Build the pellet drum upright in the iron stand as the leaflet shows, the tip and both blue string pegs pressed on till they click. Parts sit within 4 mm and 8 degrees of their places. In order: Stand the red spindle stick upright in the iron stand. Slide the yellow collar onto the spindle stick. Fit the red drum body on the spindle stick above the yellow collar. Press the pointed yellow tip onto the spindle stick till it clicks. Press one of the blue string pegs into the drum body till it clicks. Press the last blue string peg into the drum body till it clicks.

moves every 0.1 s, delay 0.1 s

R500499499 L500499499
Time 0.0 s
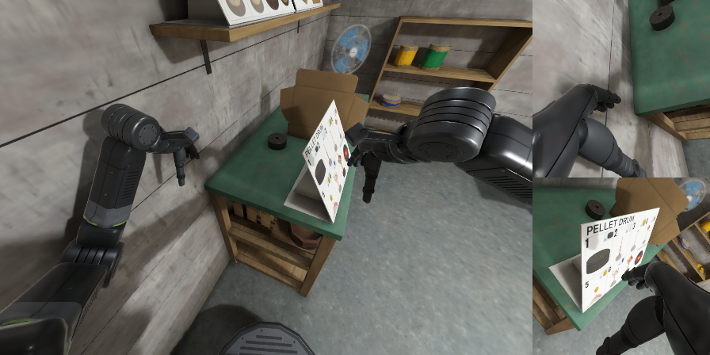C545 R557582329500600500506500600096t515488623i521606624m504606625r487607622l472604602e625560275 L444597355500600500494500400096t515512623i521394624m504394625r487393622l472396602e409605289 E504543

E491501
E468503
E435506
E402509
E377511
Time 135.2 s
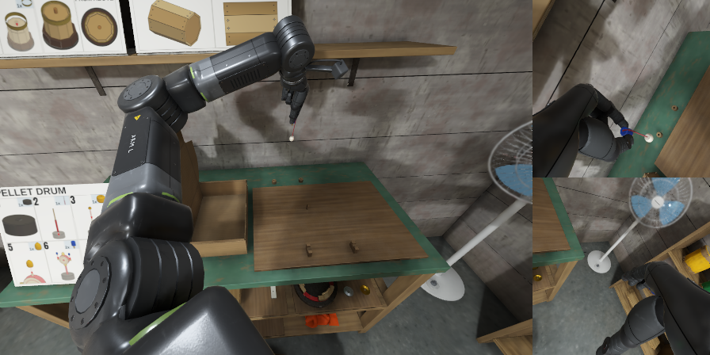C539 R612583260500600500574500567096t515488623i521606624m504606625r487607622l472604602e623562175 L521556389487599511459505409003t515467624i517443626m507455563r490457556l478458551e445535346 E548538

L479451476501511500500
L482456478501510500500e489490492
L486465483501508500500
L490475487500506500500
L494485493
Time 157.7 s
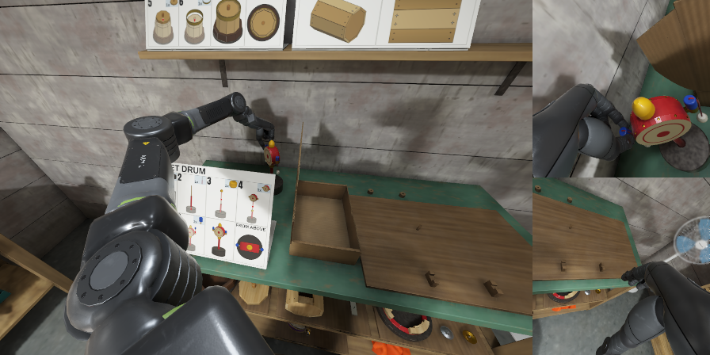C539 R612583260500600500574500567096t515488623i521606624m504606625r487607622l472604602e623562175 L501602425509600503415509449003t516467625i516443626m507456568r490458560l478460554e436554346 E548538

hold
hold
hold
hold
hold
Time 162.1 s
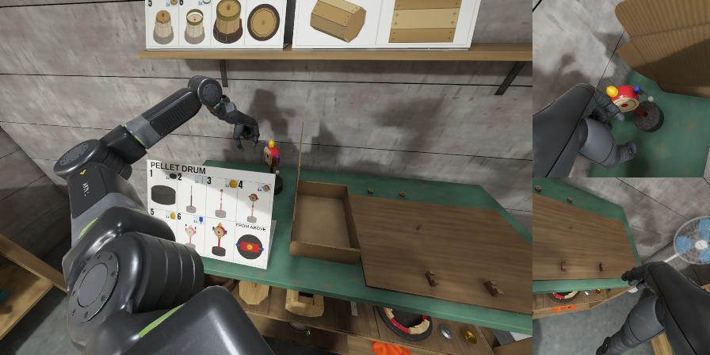C539 R612583260500600500574500567096t515488623i521606624m504606625r487607622l472604602e623562175 L484585393500600500420500439020t515478624i515429625m506456574r490460566l479461560e411561330 E548538

done
